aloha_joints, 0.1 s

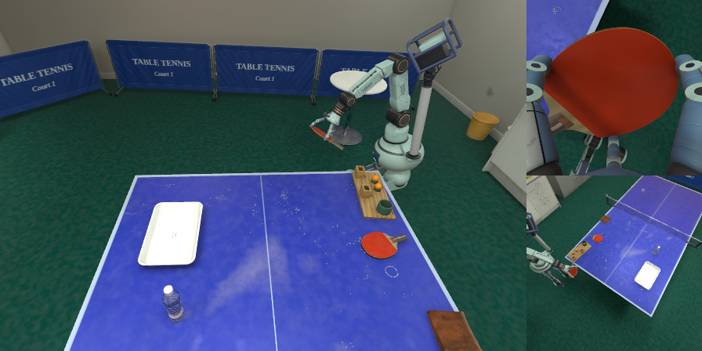R joints -22 4 113 -6 21 114, 487 200 201, 49 22 -85, 8 -98 -20, 142, tips 0 -86 144, 74 41 144, -73 41 145. Torso joints 153. Base. Camera 823 1776 1178, 1 -76 -65, -100 -4 3
[-0.381, 0.067, 1.968, -0.106, 0.365, 1.986, 1.00, 0.000, -0.086, 0.144, 0.074, 0.041, 0.144, -0.073, 0.041, 0.145, 0.153, 0.000, 0.000, 0.000]

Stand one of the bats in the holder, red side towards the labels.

[-0.382, 0.067, 1.966, -0.110, 0.368, 1.990, 0.98, -0.001, -0.056, 0.151, 0.053, 0.025, 0.151, -0.047, 0.018, 0.152, 0.153, -0.030, 0.018, -0.057]
